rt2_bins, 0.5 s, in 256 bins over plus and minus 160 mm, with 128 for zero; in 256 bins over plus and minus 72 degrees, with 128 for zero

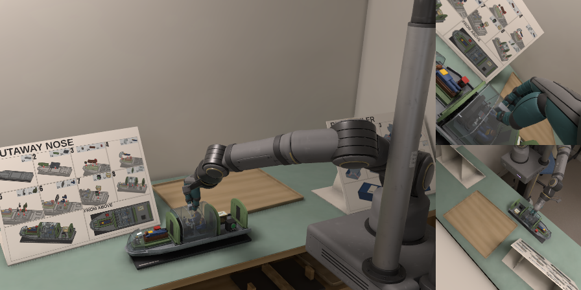R 370 411 126, 13 -5 -99, 99 3 13, 7, tips 13 30 104, 18 50 105, 3 50 105. Base. Camera -670 864 710, 84 -42 -34, -44 -90 2

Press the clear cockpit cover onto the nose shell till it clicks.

0 130 128 124 131 134 128 255 128 128 128 128 128 128 128 128 128 128 128 128
